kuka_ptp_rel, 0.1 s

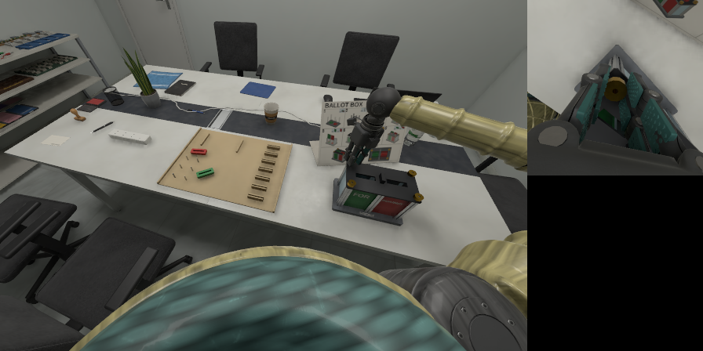R joints 101 88 78 124 -90 -89 -143, 533 -491 185, 0 1 -100, -3 -100 -1, 24. Torso joints 623. Base. Head -15 51. Camera 124 -21 716, 61 -16 -78, -26 -97 0

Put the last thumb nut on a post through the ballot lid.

PTP_REL {A1 -0.05, A2 -0.04, A3 -0.07, A4 0.00, A5 -0.06, A6 0.11, A7 0.04}
GRIP(0.0)
